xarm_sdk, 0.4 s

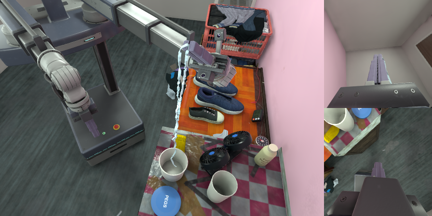R 601 -78 293, 21 0 -98, 0 -100 0, 0. L 804 145 697, 15 -68 72, -87 -43 -22, 1. Camera 1034 -57 912, -52 31 -80, 53 85 -1
right.set_servo_cartesian([600.5, -78.3, 292.8, -179.8, -12.2, 0.2])
right.set_gripper_position(0)
left.set_servo_cartesian([803.9, 144.8, 696.7, -17.0, -41.1, 127.6])
left.set_gripper_position(7)

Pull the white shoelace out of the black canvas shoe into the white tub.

right.set_servo_cartesian([600.6, -78.3, 292.7, -179.8, -12.2, 0.2])
right.set_gripper_position(2)
left.set_servo_cartesian([803.8, 147.4, 649.2, -27.7, -54.0, 135.4])
left.set_gripper_position(4)
